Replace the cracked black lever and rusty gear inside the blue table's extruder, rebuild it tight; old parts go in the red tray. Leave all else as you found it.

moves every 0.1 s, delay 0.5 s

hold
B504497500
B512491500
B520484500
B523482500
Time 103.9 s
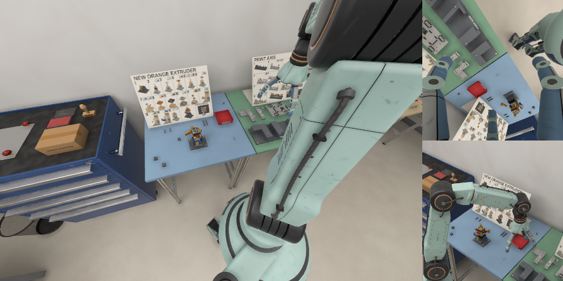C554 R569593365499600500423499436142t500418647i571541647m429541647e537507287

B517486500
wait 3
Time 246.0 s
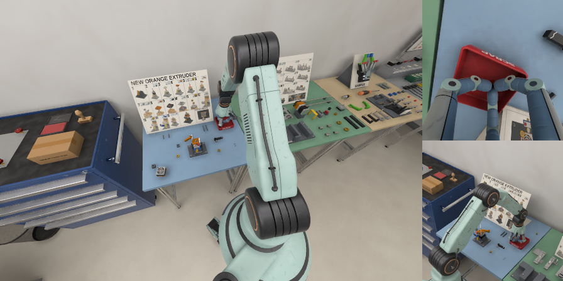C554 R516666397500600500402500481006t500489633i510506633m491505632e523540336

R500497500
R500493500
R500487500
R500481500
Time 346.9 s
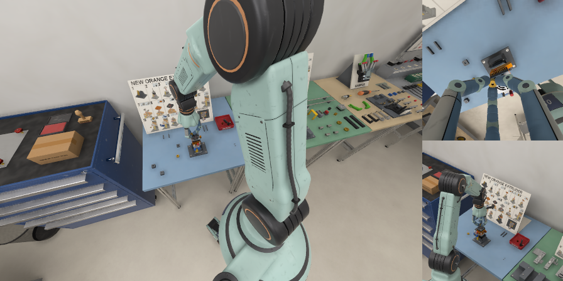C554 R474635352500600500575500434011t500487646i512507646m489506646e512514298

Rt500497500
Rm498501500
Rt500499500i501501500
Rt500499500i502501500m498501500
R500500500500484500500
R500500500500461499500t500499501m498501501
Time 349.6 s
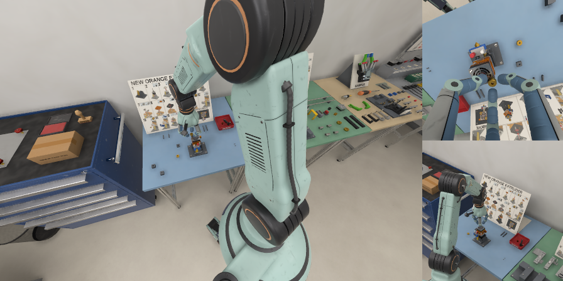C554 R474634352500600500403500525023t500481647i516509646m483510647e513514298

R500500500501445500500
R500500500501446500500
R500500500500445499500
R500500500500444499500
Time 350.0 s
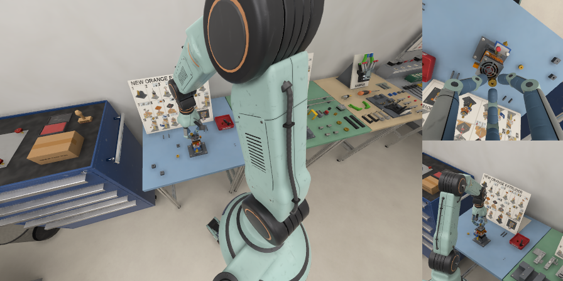C554 R474634352500600500416500446023t500481647i516509646m483510647e512514298

R500500500500446500500
R500501500500462500500
R500502500500484500500
hold
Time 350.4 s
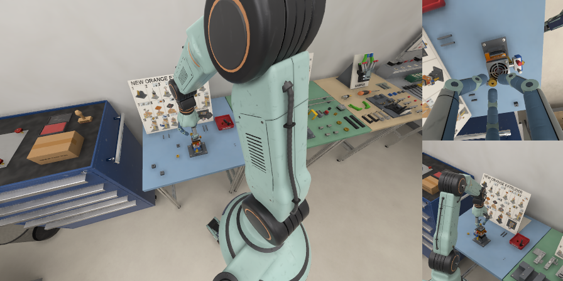C554 R474634352500600500484500401023t500481647i516509646m483510647e512514298

hold
Rt500503500i499499501m502499500
Rt500505500i496498501m505497500
Rt500505500i496498500
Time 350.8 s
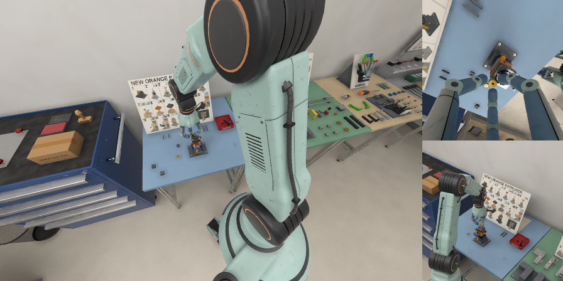C554 R474635352500600500538500407023t500481647i516509646m483510647e512514298

Rt500504500i495497500m505497500
Rt500504499i495497498m504497498
Rt500506497i492496496m507496496
hold
R500500500500516500500t500507497i492496496m507496497
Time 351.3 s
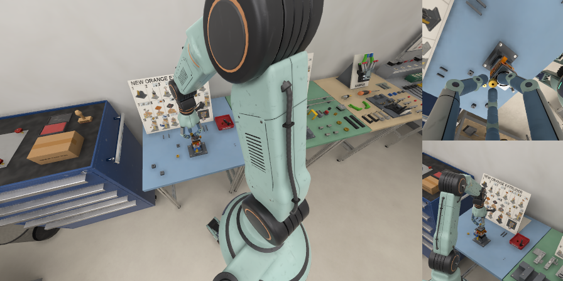C554 R474635352500600500538500408016t500485647i514508647m486508647e512514298

R500500500500539500500
R500500500500551500500i492496496
R500500499500555501500t500507497i491496495m508495495
R500500499500555501500i489495495m509494495
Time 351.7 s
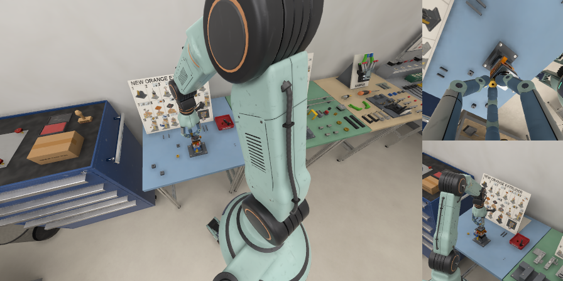C554 R474635352500600500535500406011t500487646i512507647m489507646e512514298

R500500500500556500500
R499500500500555500500t500508496i489496495
R499500500500554501500
R500500500499555501500m508494495
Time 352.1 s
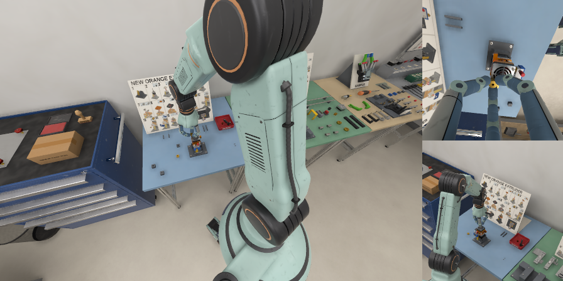C554 R474635352500600500461500408010t500487647i512506646m489507646e512514298

R500500500499555500500
R500500500500554500500
R499499500500554500500
R500499500500555501500
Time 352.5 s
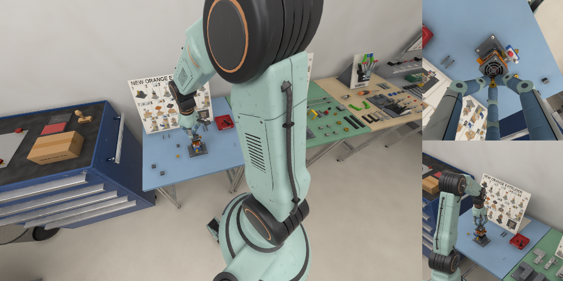C554 R474635352500600500405500468010t500487646i512506647m489507646e512514298

R500500500500555501500
R500500500500555500500
R499500500500555500500
R499499500500554501500
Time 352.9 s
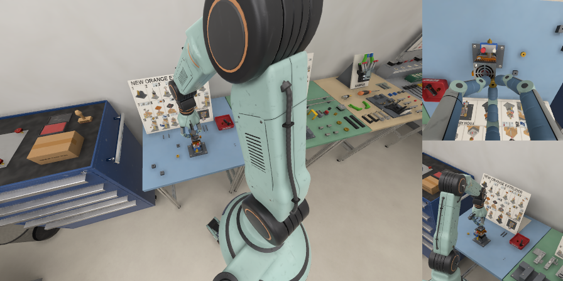C554 R474635352500600500412500548010t500487646i512506647m489507646e512514299

R500499500500554501500
R500500501500555500500
R500500500500555500500
R500499500500554501500
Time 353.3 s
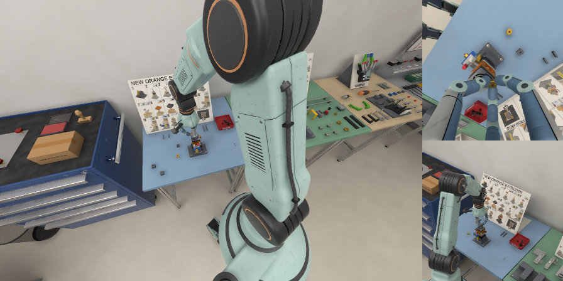C554 R474635352500600500477500597010t500488646i511506646m488507646e512514299

R500499500500555501500
R500500500500556500500
R500500500500555500500
R500499500500554500500
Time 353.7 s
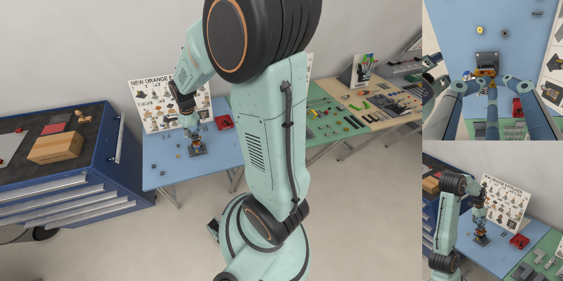C554 R474635352500600500547500588010t500488646i511506646m488507646e512514299

R500499500500555500500
R500500500500554500500
R500500499500554501500i489497495m509493495
R500499499500538501500
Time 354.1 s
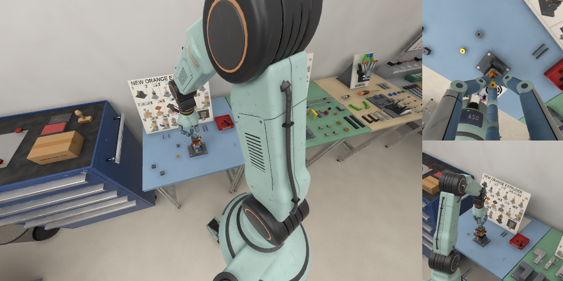C554 R474635352500600500597500524010t500488646i511506646m488507646e512514299

R500499500500517500500
hold
hold
Rt500506497i491496495m509495495
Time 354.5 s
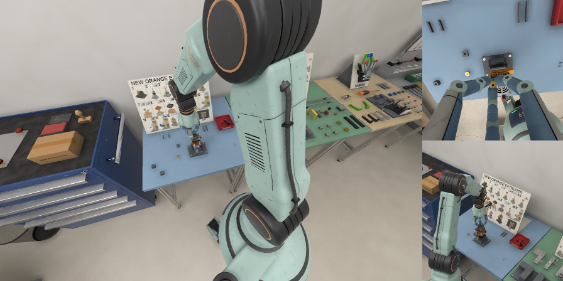C554 R474635352500600500584500445010t500488646i511506647m488507646e512514298

Rt500504498i494497497m507496497
Rt500502500i497499499m503498499
Rt500499500i500501500m499500500
Rt500498500i502501500m498501500
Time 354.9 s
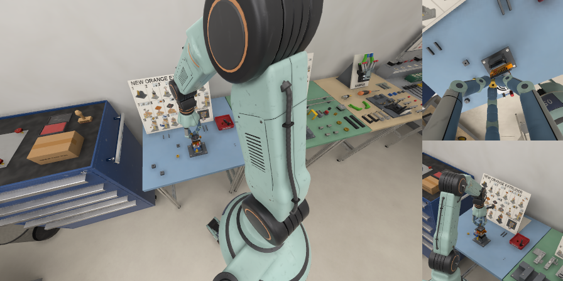C554 R474635352500600500575500433011t500488646i511508647m488506647e512514299

Rt500496499i503502499m496502499
Rt500495499i505502499m495503499
Rm497502500
Rt500497500i503501500
R500500500500499500500
R500500500500484500500
R500500500500463500500
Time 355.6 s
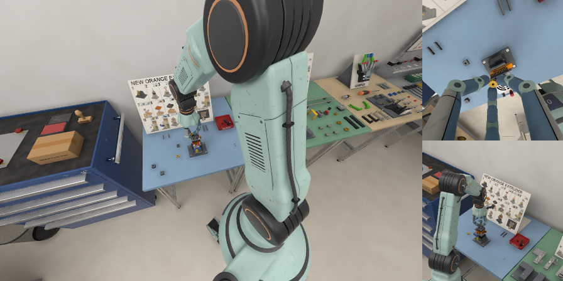C554 R474635352500600500575500433018t500483646i514509646m485508646e512514299

R500500500500452499500
R500499500500449499500
R500499500500449500500
R500499500500449500500
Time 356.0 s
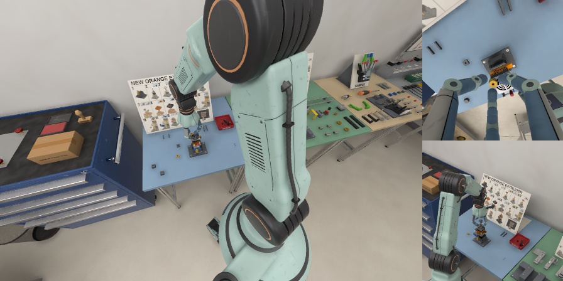C554 R474635352500600500585500448023t500481646i517510646m483509647e512514298

R500500500500449500500
R500500500500448500500
R500500500500448500500
R500499500500448500500
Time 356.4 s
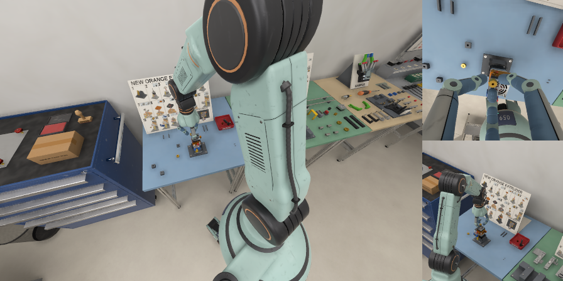C554 R474634352500600500599500513023t500481646i517510646m483509647e512514298

R500500500500448500500
R500500500500449499500
R500500500500448499500
R500500500500448500500
